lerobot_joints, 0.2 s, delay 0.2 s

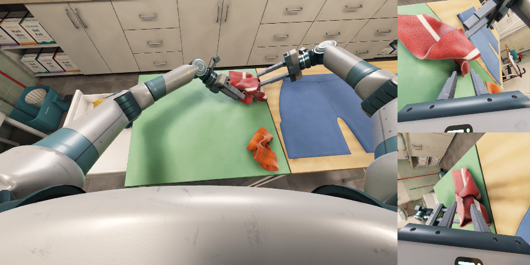R joints 64 45 -75 51 -47 75 -167, 709 -318 893, 4 80 -60, -38 -54 -75, 42. L joints 55 7 -69 65 -80 54 -1, 625 -203 857, -13 -82 -56, -52 -42 74, 40. Torso joints 763. Base. Head 0 63. Camera 120 -2 1467, 45 0 -89, 0 -100 0
{"right_j1.pos": 64.0, "right_j2.pos": 44.7, "right_j3.pos": -75.1, "right_j4.pos": 50.6, "right_j5.pos": -46.6, "right_j6.pos": 74.9, "right_j7.pos": -167.1, "right_grip.pos": 33, "left_j1.pos": 54.5, "left_j2.pos": 6.6, "left_j3.pos": -69.0, "left_j4.pos": 64.6, "left_j5.pos": -79.8, "left_j6.pos": 53.7, "left_j7.pos": -1.5, "left_grip.pos": 31, "t1.pos": 763.0, "forward.pos": 0.0, "left.pos": 0.0, "turn_left.pos": 0.0, "pan.pos": 0.0, "tilt.pos": 63.1}

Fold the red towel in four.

{"right_j1.pos": 63.5, "right_j2.pos": 44.3, "right_j3.pos": -75.2, "right_j4.pos": 52.9, "right_j5.pos": -47.1, "right_j6.pos": 72.7, "right_j7.pos": -165.5, "right_grip.pos": 33, "left_j1.pos": 54.7, "left_j2.pos": 4.6, "left_j3.pos": -69.4, "left_j4.pos": 62.9, "left_j5.pos": -80.4, "left_j6.pos": 52.9, "left_j7.pos": -1.2, "left_grip.pos": 31, "t1.pos": 763.0, "forward.pos": 0.0, "left.pos": 0.0, "turn_left.pos": 0.0, "pan.pos": 0.0, "tilt.pos": 63.1}
